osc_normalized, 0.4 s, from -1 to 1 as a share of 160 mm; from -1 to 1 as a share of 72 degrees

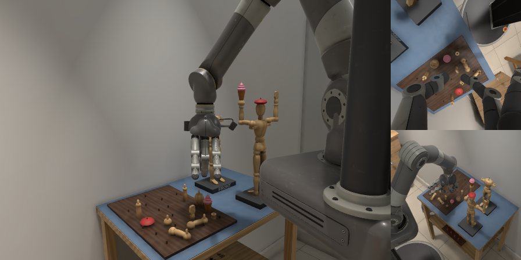R 464 153 176, -6 6 -100, -93 35 8, 25, tips 0 -28 176, 30 125 157, 0 21 178, -30 124 157. Camera -278 472 454, 91 -36 -19, -37 -93 -3

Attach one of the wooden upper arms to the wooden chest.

[-0.186, 0.105, -0.408, -0.020, 0.017, 0.106, 0.89, 0.000, 0.079, -0.013, 0.000, -0.054, 0.043, 0.000, -0.067, -0.023, 0.000, -0.031, 0.027]
